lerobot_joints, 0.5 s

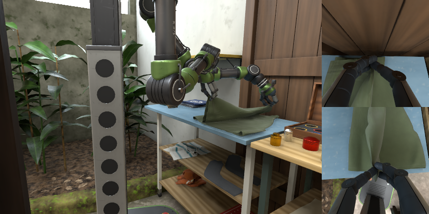R joints -43 -6 125 29 -83 109, 376 88 947, 38 15 -91, 35 -94 -1, 0, tips 0 -4 145, 12 6 147, -12 12 144. L joints -4 31 62 29 -53 87, 793 164 882, 54 24 -81, 30 -95 -8, 0, tips 0 -3 143, 12 -4 146, -12 -18 145. Torso joints 654. Base. Camera -38 -841 1073, 16 97 -18, 99 -17 0
{"right_j1.pos": -42.9, "right_j2.pos": -6.2, "right_j3.pos": 125.1, "right_j4.pos": 28.6, "right_j5.pos": -82.6, "right_j6.pos": 109.3, "right_grip.pos": 0, "right_thumb_x.pos": 0.0, "right_thumb_y.pos": -4.0, "right_thumb_z.pos": 144.7, "right_index_x.pos": 11.5, "right_index_y.pos": 6.5, "right_index_z.pos": 147.5, "right_middle_x.pos": -11.5, "right_middle_y.pos": 11.8, "right_middle_z.pos": 144.2, "left_j1.pos": -3.9, "left_j2.pos": 30.8, "left_j3.pos": 61.6, "left_j4.pos": 29.3, "left_j5.pos": -52.6, "left_j6.pos": 86.8, "left_grip.pos": 0, "left_thumb_x.pos": 0.0, "left_thumb_y.pos": -3.0, "left_thumb_z.pos": 142.9, "left_index_x.pos": 11.5, "left_index_y.pos": -4.1, "left_index_z.pos": 146.4, "left_middle_x.pos": -11.5, "left_middle_y.pos": -18.3, "left_middle_z.pos": 144.7, "t1.pos": 654.3, "forward.pos": 0.0, "left.pos": 0.0, "turn_left.pos": 0.0}

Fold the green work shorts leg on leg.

{"right_j1.pos": -42.7, "right_j2.pos": -6.3, "right_j3.pos": 125.2, "right_j4.pos": 28.8, "right_j5.pos": -82.7, "right_j6.pos": 109.1, "right_grip.pos": 0, "right_thumb_x.pos": 0.0, "right_thumb_y.pos": 18.9, "right_thumb_z.pos": 130.7, "right_index_x.pos": 11.5, "right_index_y.pos": -16.5, "right_index_z.pos": 135.6, "right_middle_x.pos": -11.5, "right_middle_y.pos": -1.6, "right_middle_z.pos": 138.6, "left_j1.pos": -4.0, "left_j2.pos": 30.9, "left_j3.pos": 61.4, "left_j4.pos": 29.3, "left_j5.pos": -52.5, "left_j6.pos": 86.8, "left_grip.pos": 0, "left_thumb_x.pos": 0.0, "left_thumb_y.pos": -9.7, "left_thumb_z.pos": 139.3, "left_index_x.pos": 11.5, "left_index_y.pos": 5.3, "left_index_z.pos": 141.8, "left_middle_x.pos": -11.5, "left_middle_y.pos": -15.6, "left_middle_z.pos": 144.0, "t1.pos": 654.3, "forward.pos": 4.9, "left.pos": -12.2, "turn_left.pos": 0.0}
